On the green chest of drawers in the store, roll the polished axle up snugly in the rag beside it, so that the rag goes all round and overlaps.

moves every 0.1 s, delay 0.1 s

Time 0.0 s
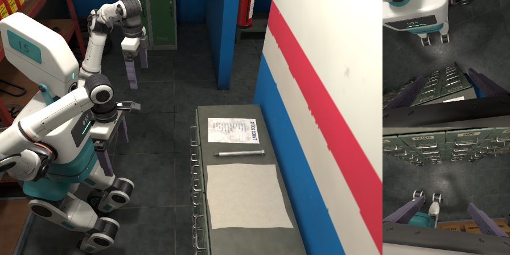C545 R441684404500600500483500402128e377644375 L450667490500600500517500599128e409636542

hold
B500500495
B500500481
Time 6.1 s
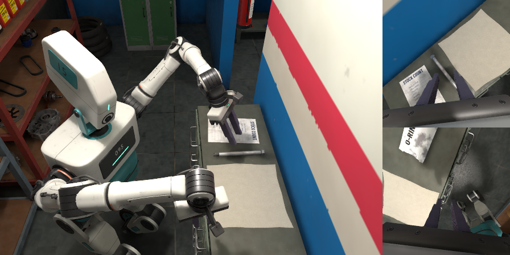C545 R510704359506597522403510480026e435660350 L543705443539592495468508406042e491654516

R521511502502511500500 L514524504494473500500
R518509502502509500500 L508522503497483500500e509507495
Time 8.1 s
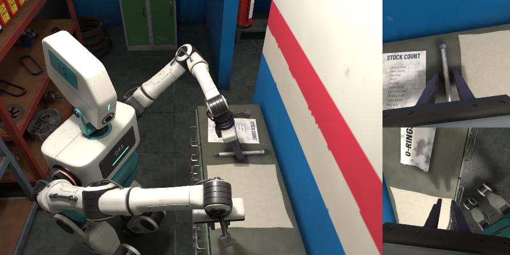C545 R520709360509596525400510498026e443666354 L547726445539592502505500400035e497660515

L500500500500500500476
hold
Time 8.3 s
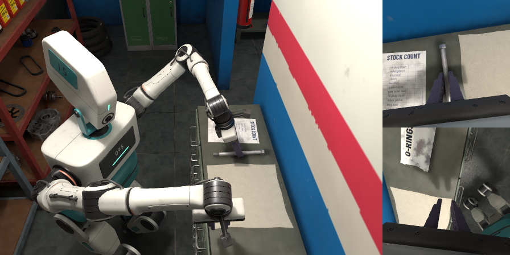C545 R520709360509596525400510498026e443666354 L547726445539592502505500400014e497660515

L500499500
L500493500
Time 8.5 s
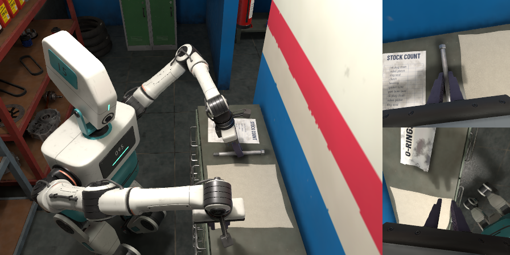C545 R520709360509596525400510498026e443666354 L547726445539592502505500400014e497660515

L500486500
L500482500
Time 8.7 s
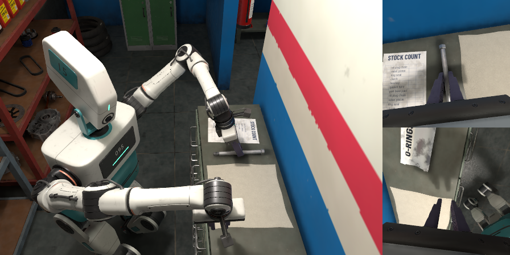C545 R520709360509596525400510498026e443666354 L548723445538592502505500400014e496660514

L499483499
L499489500
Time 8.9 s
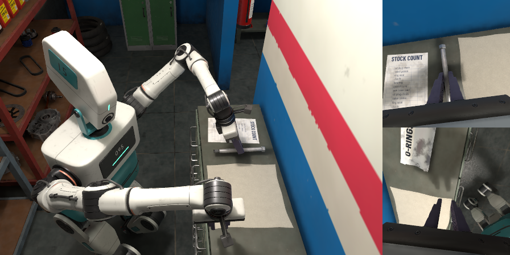C545 R520709360509596525400510498026e443666354 L547719445538592502505500400014e496659514

L500496500
hold
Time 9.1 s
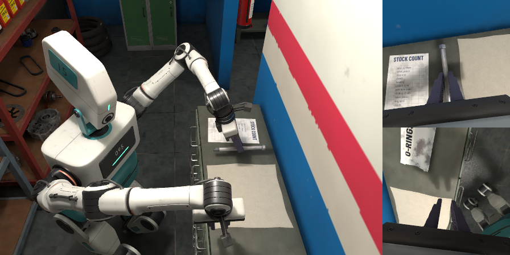C545 R520709360509596525400510498026e443666354 L547719445538592502505500400014e495659514

hold
L499498493500506500500
L498497485500514500500
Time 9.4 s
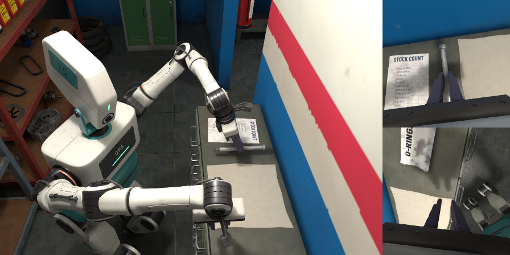C545 R520709360509596525400510498026e443666354 L547719445538592502504500400014e496659514

L497495475499524499500e502502499
L496494467499532499500
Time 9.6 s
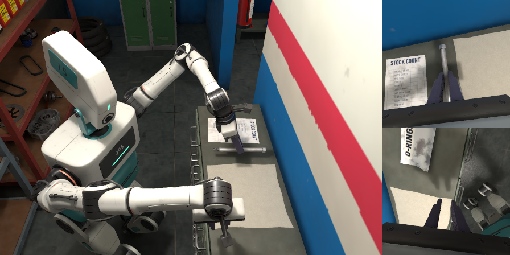C545 R520709360509596525400510498026e443666354 L547718441538592496490500400014e496659514

L494493463500535500500
L494494462500536500500
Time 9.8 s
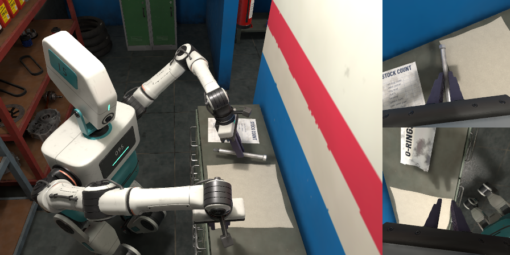C545 R520709360509596525400510498026e443666354 L546717433536592486465500406014e498661512

L494497462499537499500
L493501463499537499500
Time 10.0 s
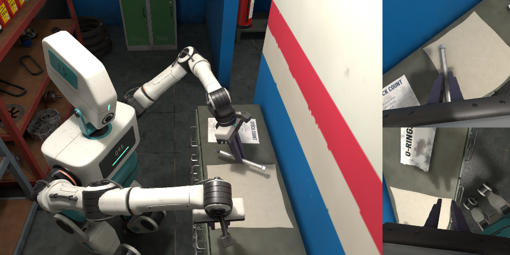C545 R520709360509596525400510498026e443666354 L545716424531592477441500419014e501664510

L493505464500537499500
L492507464500537500500
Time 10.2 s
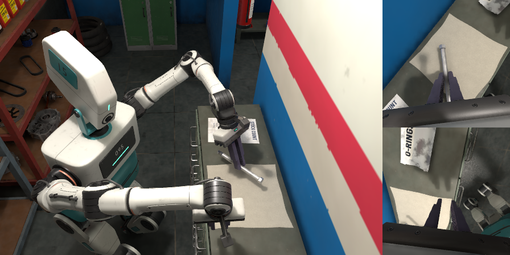C545 R520709360509596525400510498026e443666354 L543716417524592469421500439014e504667506

L492509465500536500500e512515475
L492510467499534499500e511514471
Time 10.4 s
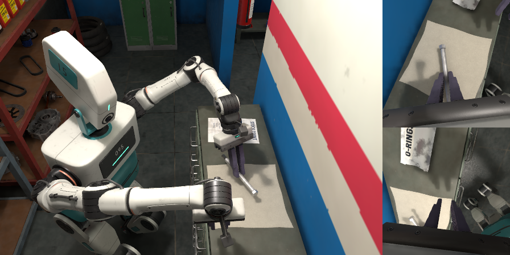C545 R520709360509596525400510498026e443665354 L541718409514592464407500463014e506671501

L494511474499527499500e508513477
L496511484499518499500
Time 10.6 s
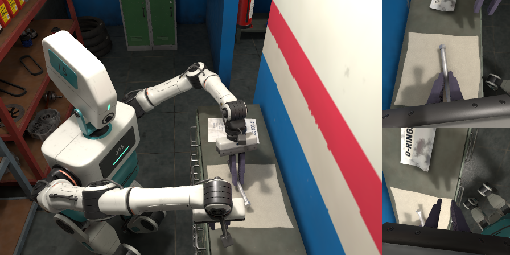C545 R520709360509596525400510498026e442665353 L539721402505592461401500487014e508674495

L498509493500509499500
L500507498
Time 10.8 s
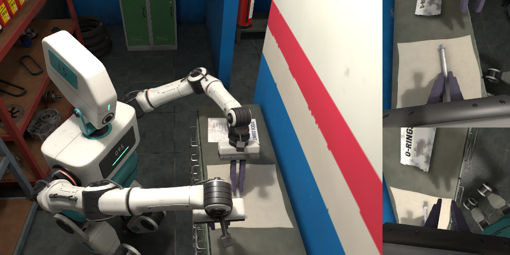C545 R520709360509596525400510498026e442665353 L539723399501592461400500498014e509675493

L500504500500500500500
L500502500500500500512
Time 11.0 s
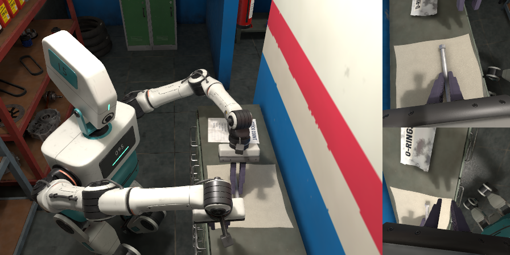C545 R520709360509596525400510498026e442665353 L539725399501592461400501499014e509676493

hold
hold
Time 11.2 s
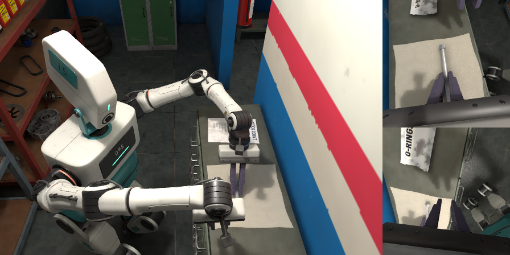C545 R520709360509596525400510498026e442665353 L539725399501592461400501499014e509676493

hold
hold
